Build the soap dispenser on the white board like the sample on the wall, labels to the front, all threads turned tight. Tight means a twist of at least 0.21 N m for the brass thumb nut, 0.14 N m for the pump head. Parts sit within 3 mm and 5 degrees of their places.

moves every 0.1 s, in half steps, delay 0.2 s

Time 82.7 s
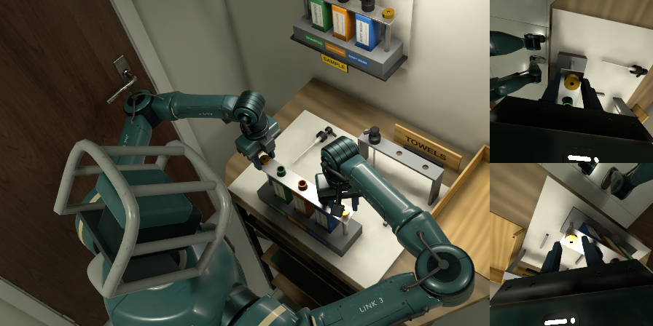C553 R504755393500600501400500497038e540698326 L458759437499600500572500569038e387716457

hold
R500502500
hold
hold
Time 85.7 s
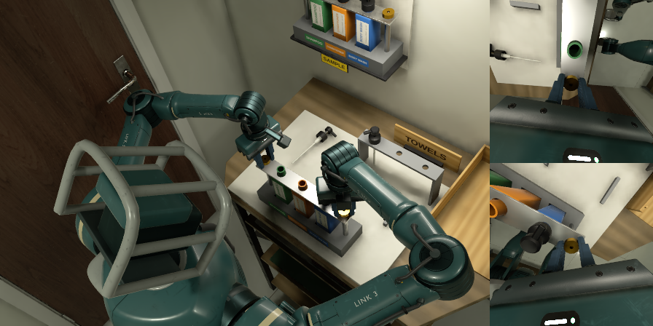C553 R504758393500600500599500488025e538690327 L459759437500600500417500445025e387715457

R498502501500612500500 L501500502500612500500
R498502501500612500500e493482504 L503500503500612500500
R498502501500610500500 L503500503500612500500
R498502501500610500500 L503500503500612500500
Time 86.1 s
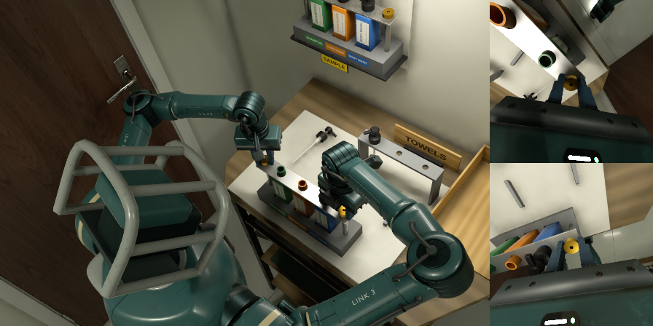C553 R504758393500600501557501418025e537688327 L459759437500600500403500525025e387716457

R498500501500612500500 L506500501498612500500
R497500503500610500500e488476505 L506500501498612500500
R497500503500594500500 L506500501500598498500
R497500503500572500500 L506500499500578498500
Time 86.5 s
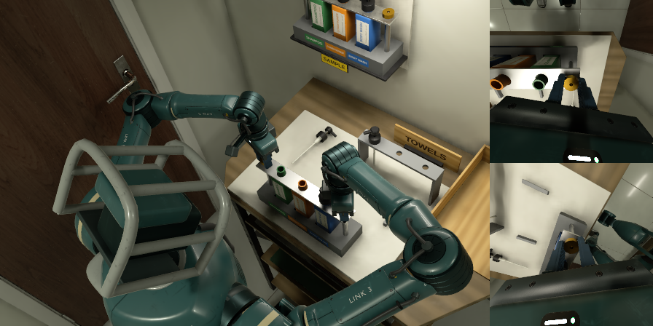C553 R504759393500600501478501402025e536684327 L458759437499600500453500588025e387716457

R497500503500542500500 L506500499499546498500
L507500498499518498500
hold
hold
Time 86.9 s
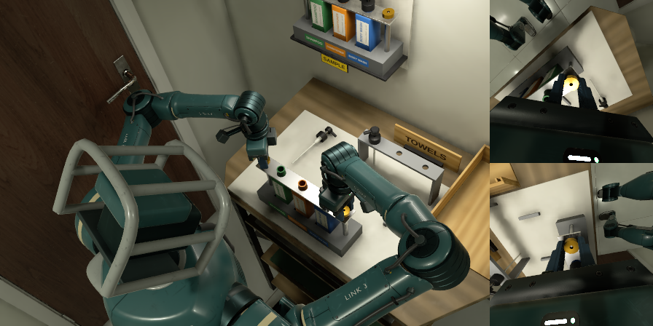C553 R504759393501600500431501427025e534681328 L458759437499600500507500600025e387716457

R497500503501486502510 L507500498499488498510
R497500503501468502509 L507500498499468498509e500496500
R501502502500434500500 L502500500500434500500
R502500500500404500500 L500500500500406500500
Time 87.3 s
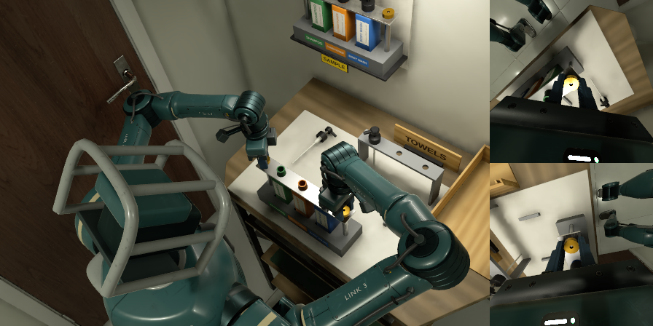C553 R504759393500600501433500426030e534681328 L459759437499600500506500600029e387716457

R500500500500390500500 L500502500500392500500
R500500500500388500500 L500500500500388500500
R498500500500388500500 L500500500502386500500
R500500500500388500500 L498500500502386500500e498492501
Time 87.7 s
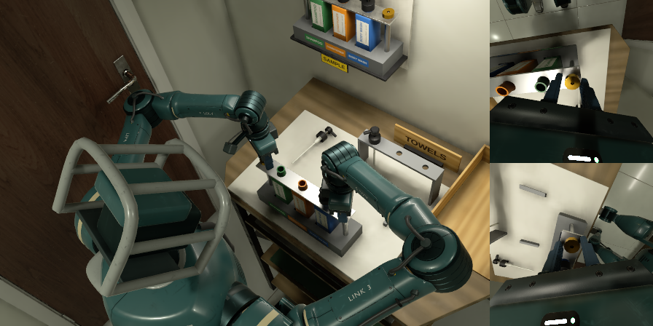C553 R504759394500600501489501401034e536684328 L459759437500600500447500585034e387716457

R500502500500388500500e502512499 L500500500500388500500
R500500500500388500500 L500498500500388500500
R500498500500388500500 L500500500500390500500
R500500498500388502500 L500502500500388500500
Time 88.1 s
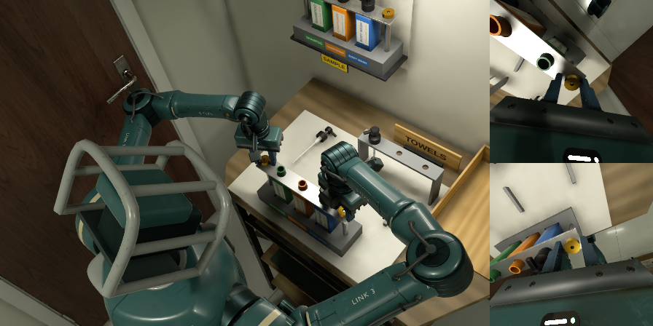C553 R504759393500600500567500426034e537688328 L459759437499600500401499516034e387715457

R500500500500388502500e504512499 L500500500500388500500
R500500500500388500500 L500500500500388500500
R500502500500386500500 L500500500500386500500
R500502500502388500500 L500500500502388500500
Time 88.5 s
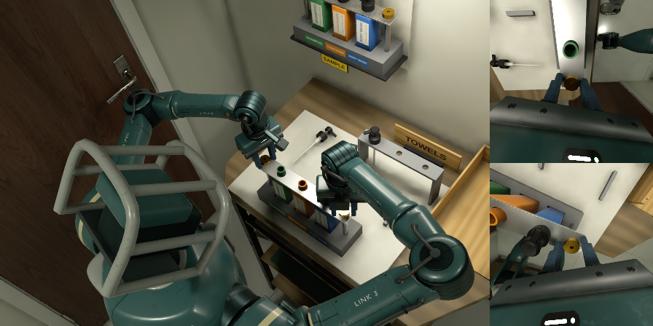C553 R504759393500600500600500499034e538691327 L459759437500600500421499438034e387715457

R500500500502388500500e502508499 L500500500502388500500
R500500500500388500500 L500500500500388500500
R500500500500388500500 L500500500500388500500
R500500500500388502500 L500500500500388500500
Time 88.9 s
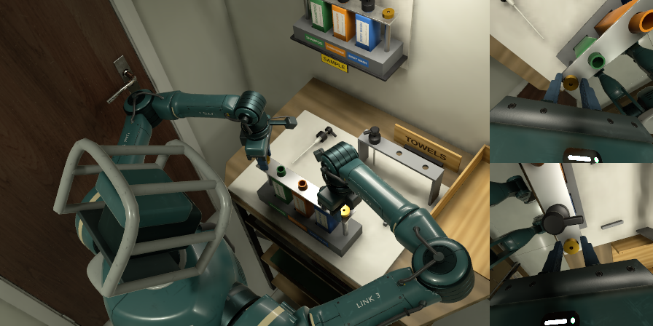C553 R504759393500600501568499574034e539694327 L459759437500600500493500400034e387715457

R500500500500388500500e500506502 L500500500500388500500
R500500500500388500500 L500500500500388500500
R498500500500388500500 L500500500500388500500
R500500500500386500500 L500500500502386500500
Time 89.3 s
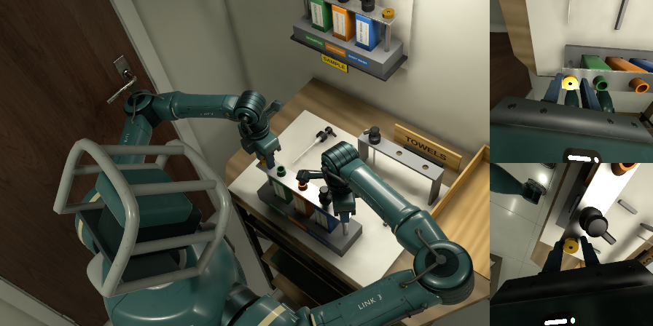C553 R504759393500600501491499600034e539696327 L459759437500600500569500428034e387716457

R500500500500388500500e501506502 L500500500500388502500e501494502
R500500500500388500500 L500500500500388500500
R500500500500388500500 L500500500500388500500
R500500500500394500500 L500500500500394500500
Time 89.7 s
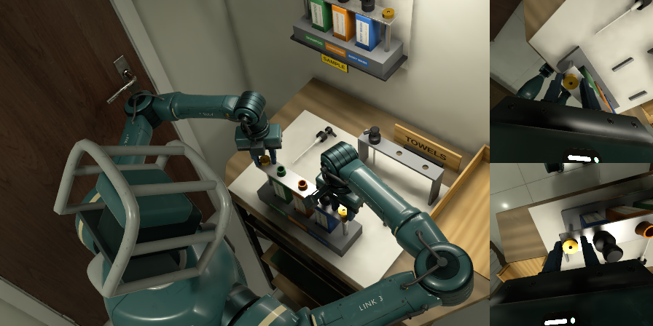C553 R504759393500600501420500560034e540698327 L459759437500600500600500503034e387716457

R500500500500422500500 L500500500500422500500
R500500500498456500487 L500500500500456500487
R500500500498494500500e500494500 L500500500500492500500
R500500500500530500500e498488500 L500500500500524500500
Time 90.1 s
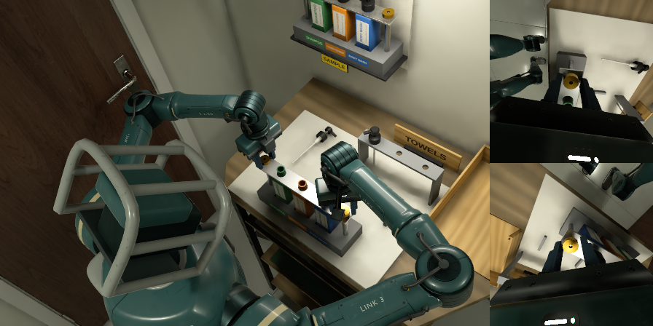C553 R504759393500600501400500492034e540700327 L459759437500600500572500569034e387716457

R498500500500568500500 L500500500500564500500
R498500500500596500500 L500500502500594500500
R498500501500610500494 L500500502500610500494
R498500501500612500500 L501500502500612500500
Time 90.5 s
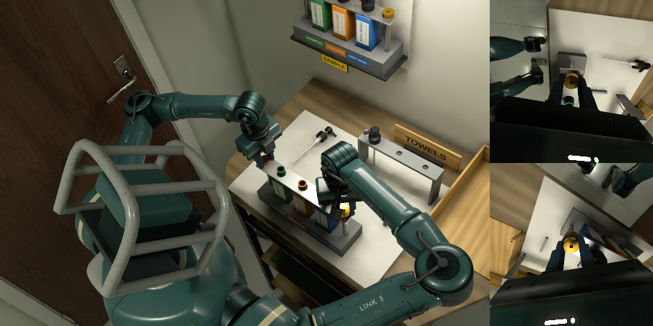C553 R504759393500600500400500509026e540699327 L459759437500600500582500557025e387717457

R498500501500612500500e498488501 L501500502500612500500
R498500501500614500500 L503500503500614500500
R498500501500614500500 L503500503500614500500
R498500501500614500500 L504500501500612500500
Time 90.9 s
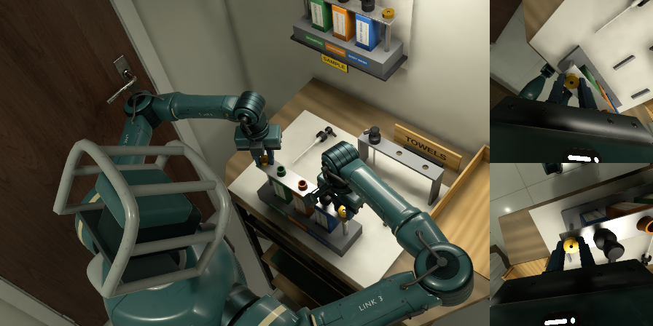C553 R504759393500600500439500579025e540698327 L459759437499600500598500479025e387717457

R498500501500614500500e495486503 L506500501499612498500
R497500503500614500500 L506500501499614498500e500494500
R497500503500614500500 L506500501499614498500
R497500503500614500500 L506500499499614498500
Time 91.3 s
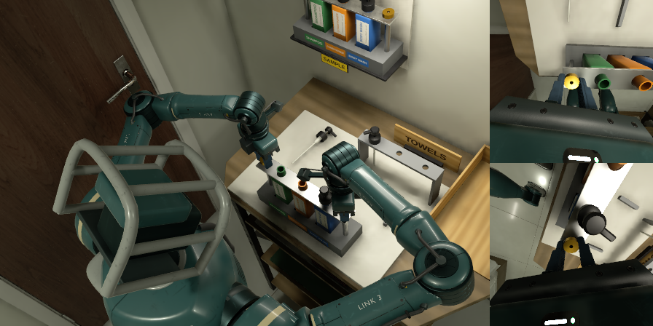C553 R504759393500600501518499598025e539696327 L458759437499600500550500414025e387717457

R497500503500614500500 L506500499499614498500
R497500503500612500500 L507500498498614500500
R497500503500612500500e493486504 L507500498498612500500
R499500504500614500500 L507500498496614499500e502498500
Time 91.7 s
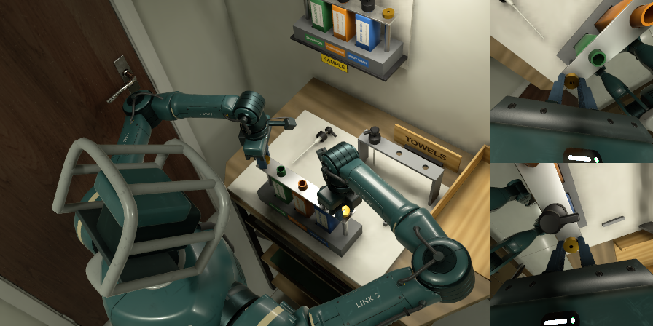C553 R504759393500600500585500552025e539693327 L458759438499600501469500405025e387716457

R499500504500614500500 L505500495496614499500
R499500504500614498500 L505500495496614499500
R499500504500614498500 L503500495496614499500
R499500504500614498500 L503500495496614499500
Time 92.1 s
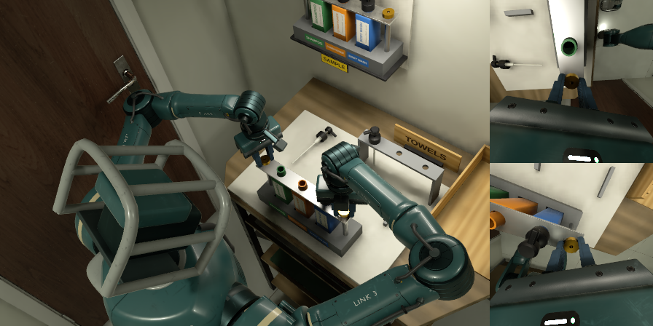C553 R504759393500600500596500472025e538690327 L458759438499600501409499459025e387715457

R499500504500614498500e490478506 L503500495498614500500
R501500504500612498500 L501500494498614500500
R501500504500614498500 L501500494498614500500
R501500502500614498500 L501500496498612501500e502492500
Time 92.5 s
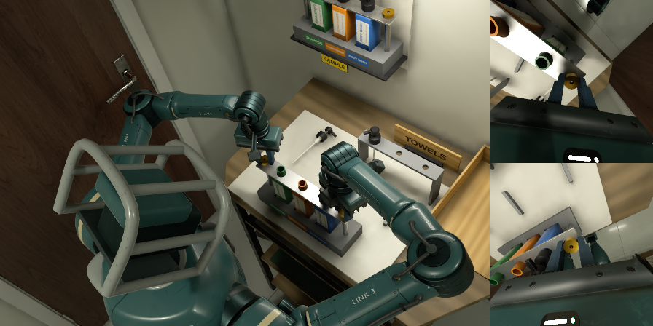C553 R504759393500600500544500410025e537687328 L459759438500600501408499539025e387716457

R501500502500614498500 L501502496498614501500
R501500502500608498500 L499502496498608501500
R501500502500582500500 L499500498498580501500
R501500502500550500500e493484502 L499500498498546501500
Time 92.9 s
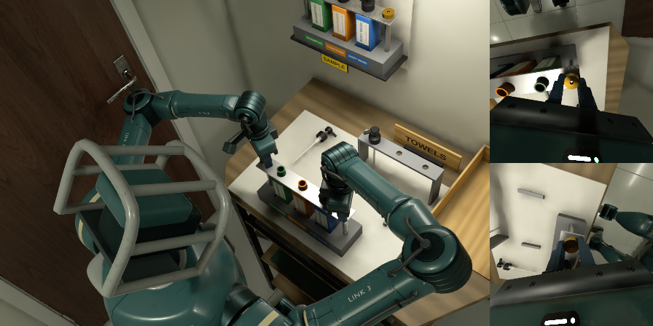C553 R504759393500600500463500407025e536684328 L459759438500600500468500595025e387715457

R501500502500526498500 L499500498500522500500
hold
hold
R500500502500486500510 L499500498498486501510
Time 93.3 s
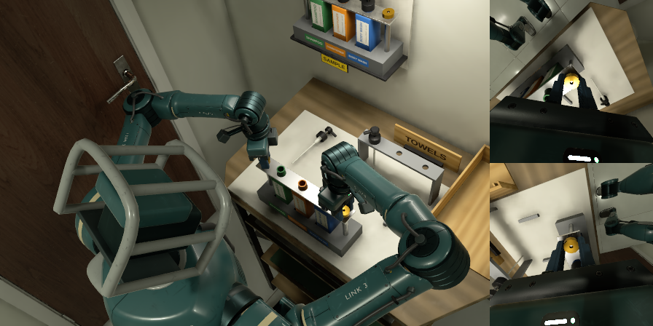C553 R504759393500600500427500431025e534681328 L459759437500600501509499600025e387715457

R500500502500468500509 L498500500498468501509
R500500500500434500500 L500500500500434500500
R502500500500404500500 L500502500502404500500
R500500500500390500500 L500500500502390500500
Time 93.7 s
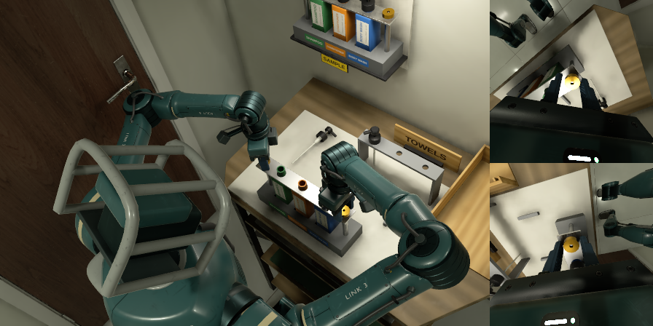C553 R504759394500600500435500424034e534682329 L459759437499600499498501600034e387715457

R500500500500388500500 L500500500500388500500
R500500500500388500500 L500500500500388500500
R500500500502388500500e505512497 L500500500500388500500
R500502498500390500500 L502500500500388500500
